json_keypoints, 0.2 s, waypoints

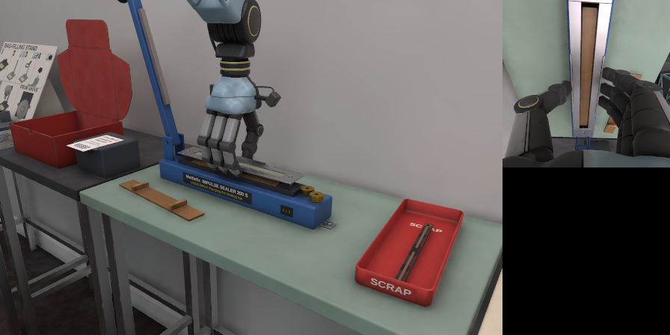R 582 -458 88, 0 0 -100, -98 21 0, 47, tips 0 -37 176, 30 34 178, 0 34 178, -30 34 178. Base. Camera -168 -847 382, 85 40 -35, 43 -90 0
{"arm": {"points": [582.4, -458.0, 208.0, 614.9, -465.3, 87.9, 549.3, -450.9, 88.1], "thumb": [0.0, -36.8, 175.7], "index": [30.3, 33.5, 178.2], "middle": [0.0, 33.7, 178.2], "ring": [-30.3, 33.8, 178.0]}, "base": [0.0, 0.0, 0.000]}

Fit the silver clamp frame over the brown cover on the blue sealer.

{"arm": {"points": [583.0, -457.4, 200.7, 608.3, -463.2, 80.7, 557.0, -451.5, 80.8], "thumb": [0.0, -24.9, 172.8], "index": [30.3, 27.3, 176.9], "middle": [0.0, 27.4, 176.7], "ring": [-30.3, 27.1, 176.8]}}
